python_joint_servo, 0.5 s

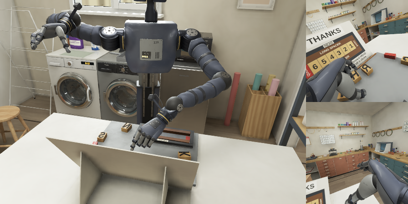R joints 63 111 -38 141 -127 61 -64, 442 -404 432, 74 21 -64, 51 -80 33, 96, tips 15 -12 123, 21 106 124, 4 106 125, -13 107 122, -28 104 102. L joints 63 22 -82 82 59 -30 30, 594 -73 70, 0 -40 -92, -77 58 -26, 44, tips 15 -7 124, 15 -87 126, 7 -44 74, -10 -40 66, -21 -39 60. Torso joints 756. Base. Camera 1309 -81 627, -89 8 -45, 7 100 3
right.servo_j([1.094, 1.935, -0.664, 2.466, -2.218, 1.073, -1.117])
right.gripper.move(0.096)
right.move_thumb(0.015, -0.012, 0.123)
right.move_index(0.021, 0.106, 0.124)
right.move_middle(0.004, 0.106, 0.125)
right.move_ring(-0.013, 0.107, 0.122)
right.move_little(-0.028, 0.104, 0.102)
left.servo_j([1.097, 0.389, -1.428, 1.434, 1.026, -0.517, 0.530])
left.gripper.move(0.044)
left.move_thumb(0.015, -0.007, 0.124)
left.move_index(0.015, -0.087, 0.126)
left.move_middle(0.007, -0.044, 0.074)
left.move_ring(-0.010, -0.040, 0.066)
left.move_little(-0.021, -0.039, 0.060)
torso.move(0.756)
base.move(0.000, 0.000, 0.000)

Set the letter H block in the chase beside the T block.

right.servo_j([1.095, 1.935, -0.665, 2.466, -2.217, 1.071, -1.117])
left.servo_j([1.120, 0.236, -1.366, 1.107, 1.329, -0.610, 0.493])
left.gripper.move(0.043)
left.move_thumb(0.015, -0.006, 0.124)
left.move_index(0.016, -0.087, 0.126)
left.move_ring(-0.010, -0.041, 0.066)
